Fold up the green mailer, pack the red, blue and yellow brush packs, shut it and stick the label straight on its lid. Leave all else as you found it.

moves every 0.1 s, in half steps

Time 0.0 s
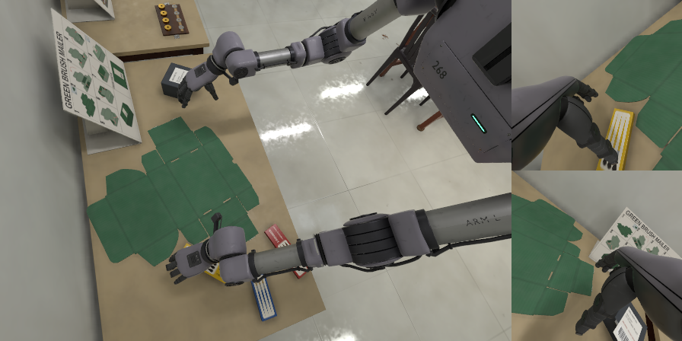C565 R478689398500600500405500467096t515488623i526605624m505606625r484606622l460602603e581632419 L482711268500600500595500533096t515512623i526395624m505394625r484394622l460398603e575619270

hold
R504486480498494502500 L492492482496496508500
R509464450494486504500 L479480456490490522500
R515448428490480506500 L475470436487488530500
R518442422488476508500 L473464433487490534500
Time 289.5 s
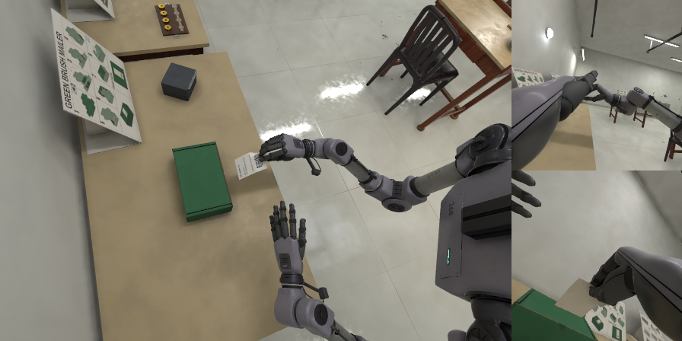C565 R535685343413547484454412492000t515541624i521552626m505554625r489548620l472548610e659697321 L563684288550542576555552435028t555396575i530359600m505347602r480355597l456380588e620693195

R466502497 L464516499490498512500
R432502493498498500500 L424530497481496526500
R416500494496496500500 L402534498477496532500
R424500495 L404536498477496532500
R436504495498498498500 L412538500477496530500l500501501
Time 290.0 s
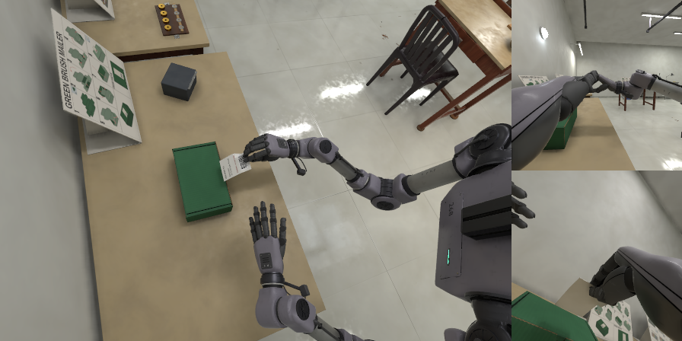C565 R520686342414547481454412492000t515541624i521552626m505554625r489548620l472548610e645694322 L545692287538562569546553428028t555396575i530359600m505347602r480355597l456380588e608693201

R438506491498498498500 L412538498477496530500l500498497
R438508489 L408538498477496532500
R444508491498500498500 L408538498477494532500
R448512489 L410540500475494532500
R448514489 L412538500475496532500
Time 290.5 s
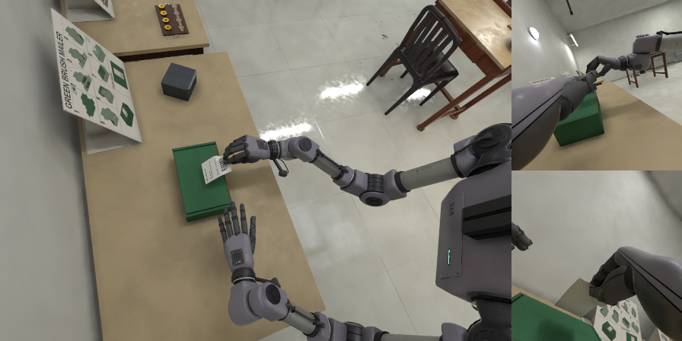C565 R505688340414547479453412494000t515541624i521552626m505554625r489548620l472548610e632689323 L521703286515582555535548419029t555396575i530359600m505347602r480355597l456380588e595691213

R438518485 L410540500475496532500
R432518485500498500500 L410540498477494532500
R454512491 L410540498477494532500
L418538500479496530500
L448524501484498520500
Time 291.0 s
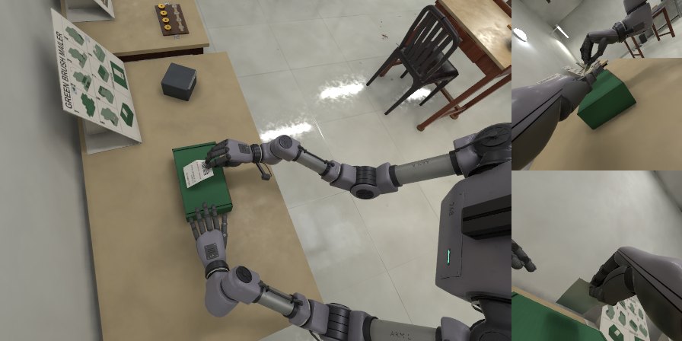C565 R492691337414547479453412493000t515541624i521552626m505554625r489549620l472548610e621684327 L496714285489592537525539411029t555396575i530359600m505347602r480355597l456380588e583686225

hold
L498502498498498504500
Rt502509496m500495497r500501500
hold
R500500500
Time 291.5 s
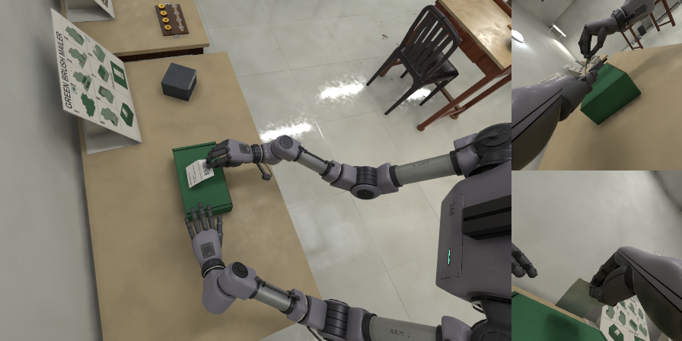C565 R492691337415547479453412493000t515541624i521551625m505553624r489549620l472548610e621684327 L494715285485593534524537410029t555396575i530359600m505347602r480355597l456380588e582685226

hold
Rt502510497m500497499
R498502500 L500500502
hold
Ll500501501
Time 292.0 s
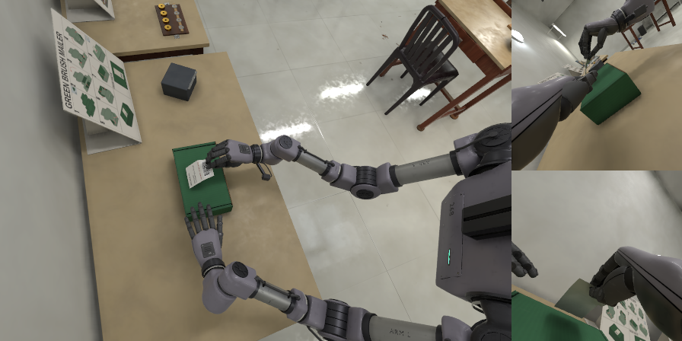C565 R492692337415547479453412493000t515541624i521551625m505553625r489549620l472548610e621684327 L494715285485593534524537410029t555396575i530359600m505347602r480355597l456380588e582685226

Ll500498497
hold
R496506498
R490516496
R492526498
R504532502
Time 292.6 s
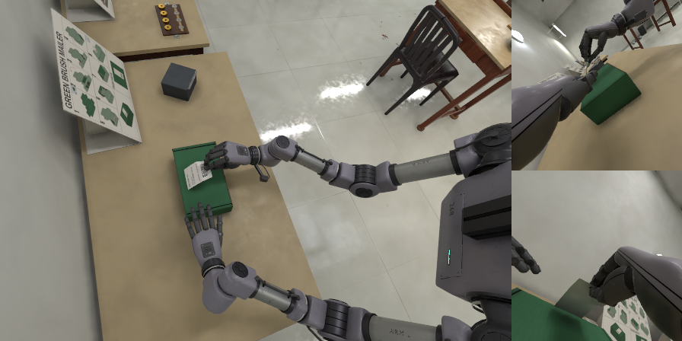C565 R491695336415547479453412493000t515541624i521551625m505553625r489549620l472548610e620683328 L494715285485593534524537410029t555396575i530359600m505347602r480355597l456380588e582685226

R516536506 L492506520
R522540506 L479518556
R520538508 L468524585
R516536508 L464526595
R512534504 L470526583500500500500
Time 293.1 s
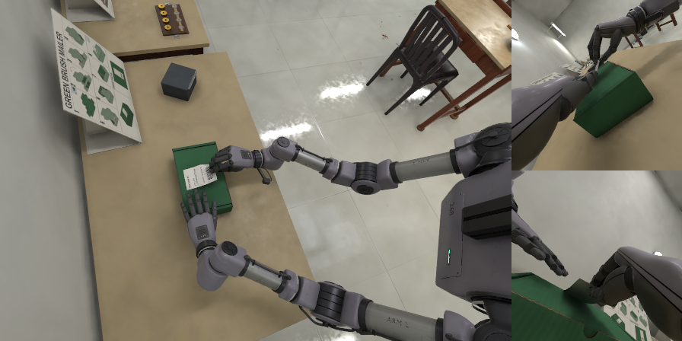C565 R495704338414547479453412493000t515541624i521551625m505553625r489549620l472548610e623685332 L488720300485593535524537410029t555396575i530359600m505347602r480355597l456380588e576679239

R510532500 L475526568
R506524502 L481526554
R504514502 L485526544
L491520528
hold
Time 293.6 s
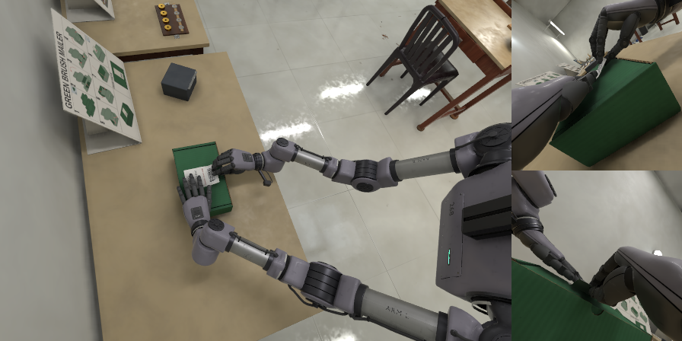C565 R497709338414547479453412493000t515541624i521551625m505553625r489551621l472548610e624685334 L484726314485593535524537411029t555396575i530358599m505347602r480355597l456380588e567668250

hold
L502502500
L500502500i500498497
Ll500501501
Li500498497l500498497
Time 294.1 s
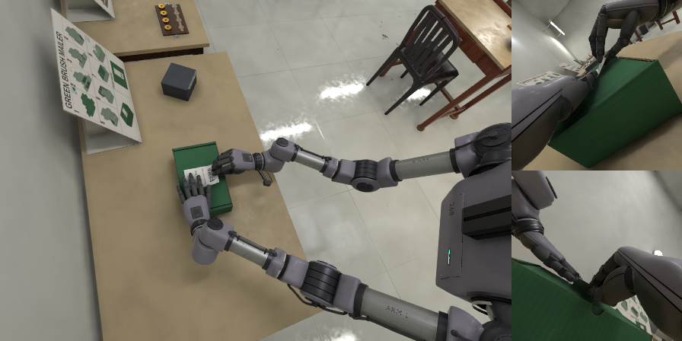C565 R497709338415547479453412493000t515540624i521551625m505553624r489551621l472548610e624685334 L483726314485593535524538411029t555396575i530358599m505347602r480355597l456380589e567667250

Li500498496
L500504500i500498496
Li500498495
L500504500
hold
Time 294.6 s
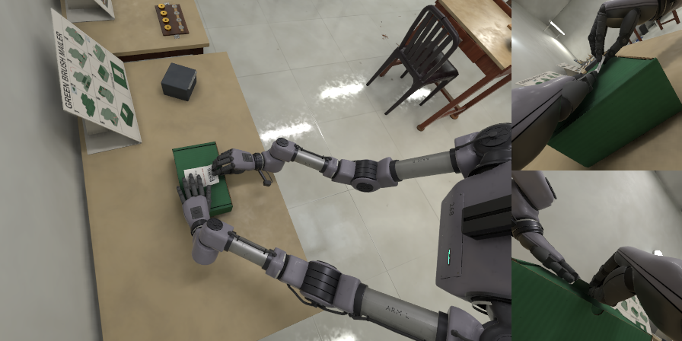C565 R497709338415547479453412493000t515540624i521551625m505553624r489551621l472548610e624685334 L483727314485593535525537411030t555396575i530356595m505346602r480355597l456380588e566667250

Li500501501
Rt502510497r500498499 L500500500i500502503
Li500502504
hold
R498498500t501505498i500496498m500499499r500499499 L500502500i500501502
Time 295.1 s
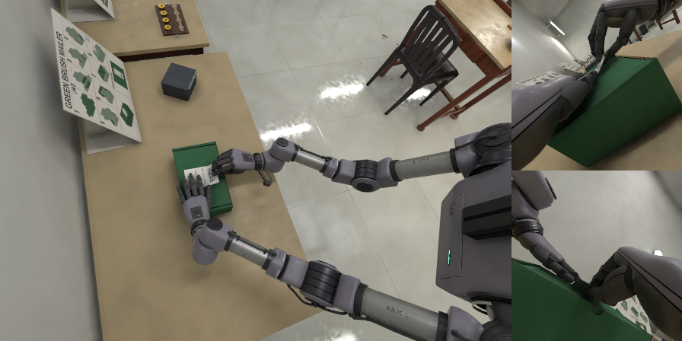C565 R497709338415547479453412493000t515540624i521551625m505553624r489551621l472548610e624685334 L483727314485593535524538411030t555396575i530357597m505346602r480355597l456380588e566667250

R496496498t500500499i500500501m500499500r500500501 L500504500i500500501
R496492498t500499500m500501500r500501500l500501500 L500504500
R496492498i500501500r500501500 L500504500i500501501
R496492500t500499500i500501500m500502500r500501499l500502500 Li500503503
R496492500i500502500m500502500r500502500l500502500 L500504500i499504504m500501501
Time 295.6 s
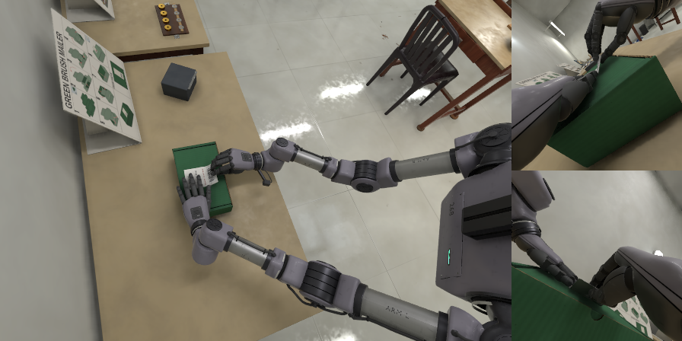C565 R496708338415547479453412493000t515538624i521552625m505554624r489552621l471549610e623684333 L483727314485592535524538411030t555396575i530357597m505346601r480355597l456380588e566667250

R500492500t500498500i500503500m500503500r500503500l499503500 Li500501500
R506492502t500495500i501508500m500506501r499508500l499507500 L502506498i500500499
R516494506t501491499i501512500m500510500r499509500l497516501
R530496509t501490499i501512500m500510501r499510501l497515500 Li500500499l500501501
R538498511t501492499i501507500r499507501 L502506500i500500499l500498497
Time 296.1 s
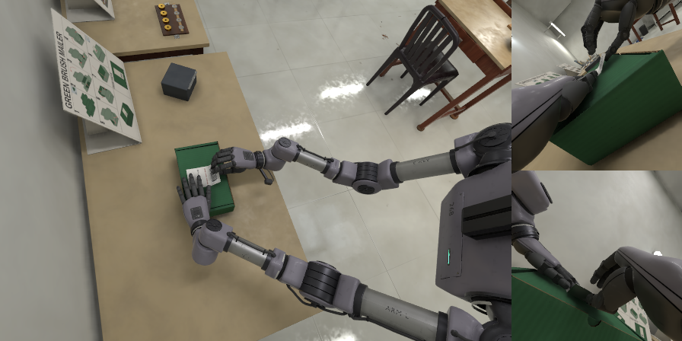C565 R498706339415547479453412493024t515526624i522564625m505564625r488563621l468564610e626686332 L483727314485592536524538411030t555396575i530357597m505346601r480355597l456380589e566667250

R540498513 Li500500498
R550492515t500499499r500502500 L500506498i499504503
R566480521t500501499 L500506498i499504503
R580472524t500503499 Li500500498
R585470526 Li500499496
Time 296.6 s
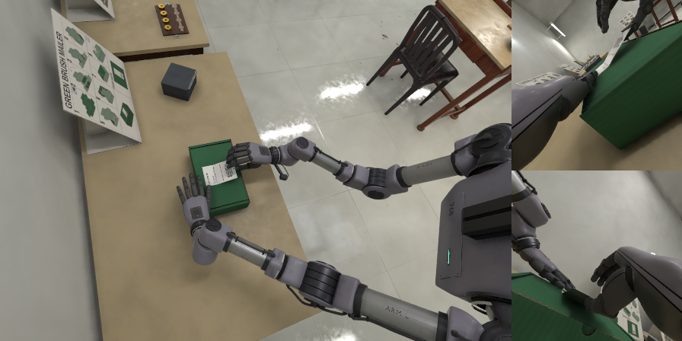C565 R513702343415547479453412493030t516522623i522567625m505567626r487567622l468568610e641693330 L483727314485592536524539411030t555396575i530357597m505347602r480355597l456380588e566667250

R564476519t499503500 Li500498495
R530486507t499503501 Li500500496
L498502500t499499500i500502500
Rt500502501 L498504500i500500501
Lt500499500i500501504
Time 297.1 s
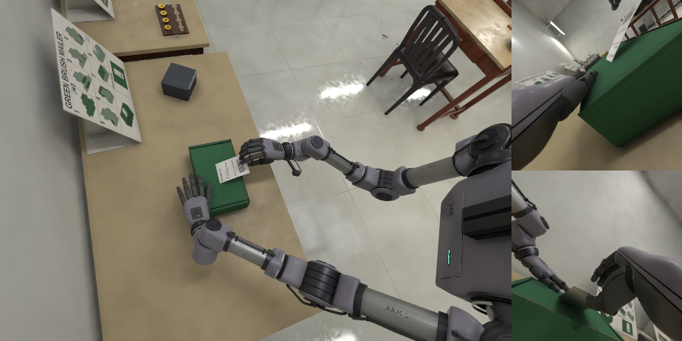C565 R521699346415547479453412493026t515526624i522567625m505567626r487567622l468568610e648695330 L483728314485592535524538411030t556396574i531355592m505347602r480355597l456380588e566666250

Rt500501500
Li500502504
R502502502i500496500m500496500r500497500l501496500 L502498500t499500500i500503505
R502504502i500495500m500494500r500495500l501494500 L502484500t498499500i500502503
R504506500i499495500m500494500l501494500 L502472500t499500500i499504504
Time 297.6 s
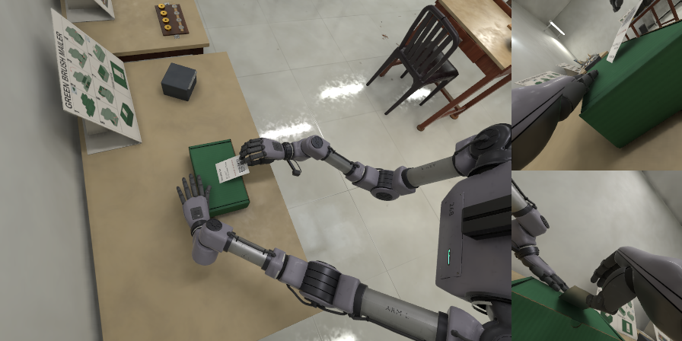C565 R522699346415547479453412493022t515527624i522564626m505564626r488564622l468564610e649695330 L483727314485593535524538411030t556396574i530356596m505347602r480355597l456380588e566667250

R504506500i499494500m500494500r500495500l501494500 L500466500t499499500i500502502
R502506500i499494500m500494500r500495500l501494500 L508472490498502500500i500501500
R502506502i499494499m500494499r500495500l501494500 L523480474496506498500i500497496
R504506500i499494499m500494499r500495500l501494500 L535488461492508494500
R504506500i500495500m500495500r500495500l501495500 L541488455490510494500t500501500l500501501
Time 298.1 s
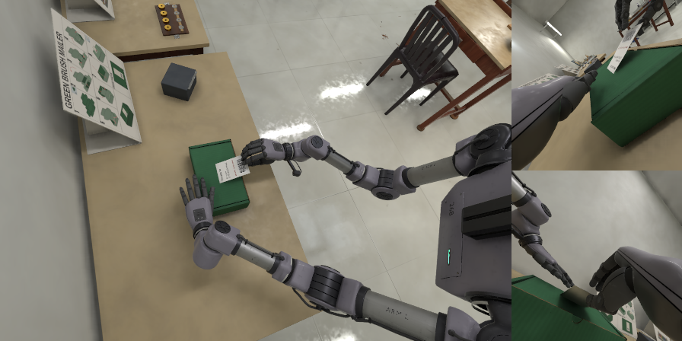C565 R522701346415547479453412493013t515527624i521555625m505554625r488557622l470555610e649695331 L488721309488594532522534409027t555396574i530360601m505347602r480355597l456380588e572674247

R504506500i500496500m500496500r500495500 L539488455490510494500l500498497
R502506500t500505500i500501500m500501500r501494500l501497499 L537488457492510494500
R502506500t501509499i500499499m500501499 L539488457492512492500t501500500
Rt501513497i500497498m500500499l500499500 L539488457492512492500t499499500
R498490498t501510497m500498499 L529492467492508494500t500499500
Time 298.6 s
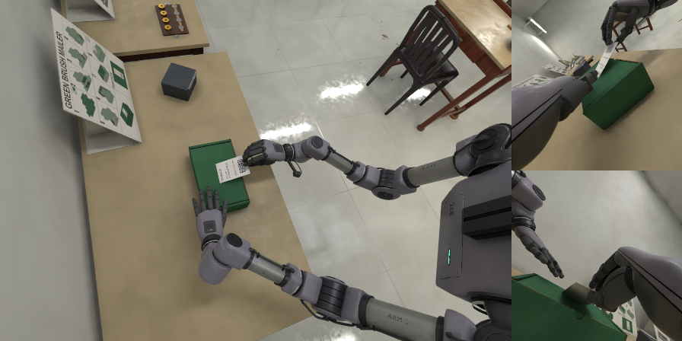C565 R523702346415547479453412493001t516535623i521551624m505552624r489549622l471551609e650695331 L498717297495597525515526405028t556396574i530360601m505347602r480355597l456380588e579681240

R490472496t501509497i500495498m500496499r500499500l500499500 L516496484
R482462494t500506498r500498500l501498500
R474460493
R464468487i500495499 Lt501500500
R452480483t501506498
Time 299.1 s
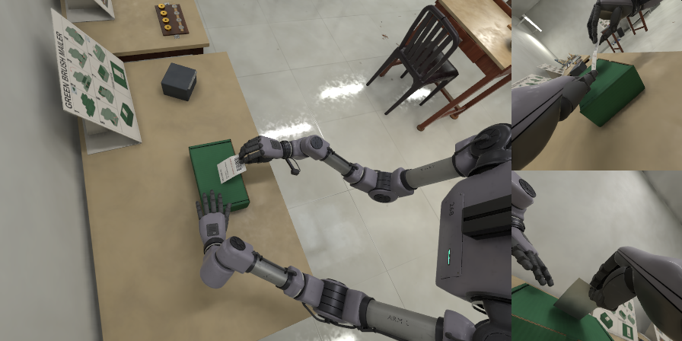C565 R518694344415547479453412493000t515538622i521550624m505550624r489547622l472549609e644694327 L500717295497597523514524404028t556396574i530360601m505347602r480355597l456380588e579682239

R444488481t501507498m500497499 Lt499500500
R440490483i500495498 Lt497499501
R454492487t501508498
R478496492 Lt495498500
Rm500497499
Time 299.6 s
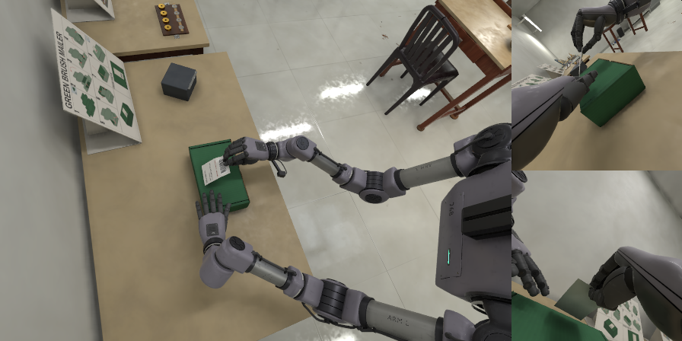C565 R505692340415547478453412493000t515538623i521549624m505550625r489547622l472549609e633690325 L500717295496597523513524404027t554396574i530360601m505347602r480355597l456380588e579682239

Ri500494498
Rm500496499 Lt501501500
hold
R498502500500498500500 Lt503501500
R494508502504492502500
